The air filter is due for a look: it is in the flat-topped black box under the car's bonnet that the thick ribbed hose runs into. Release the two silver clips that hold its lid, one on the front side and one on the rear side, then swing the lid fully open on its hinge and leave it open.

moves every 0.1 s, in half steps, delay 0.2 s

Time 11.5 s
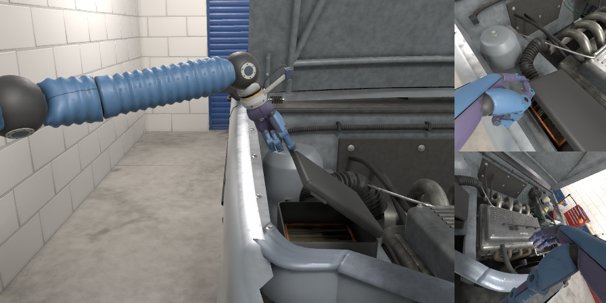C516 R593509369500600500573500569116t515473639i523611642m506611642r489611637e572502238 L534570492539577449475456414000t535410607i529374638m505469568r492472561e397530440

L438552512500500460500i500509503
L455554463500498466500i500493498
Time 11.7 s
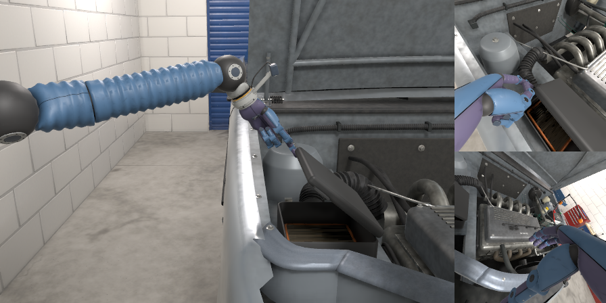C516 R593509369500600500573500569116t515473639i523611642m506611642r489611637e572502237 L531569498549570448468459415000t535410607i529391644m505469568r492472561e393532440

L487528431500498472500i500492498
R500496497 L531486426500498483500i501488496
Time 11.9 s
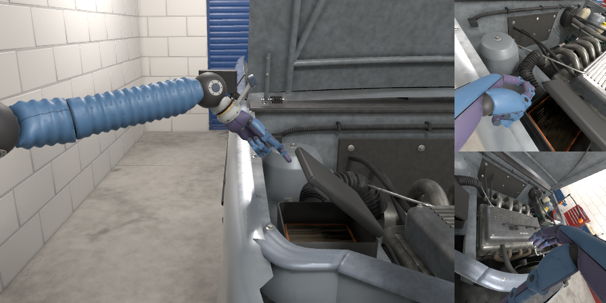C516 R592509369500600500573500569116t515473639i523611642m506611642r489611637e572502237 L525576497558563448463464414000t535411607i529396646m505469568r492472561e383540439

L561450445e538494496
L578424467501498499500
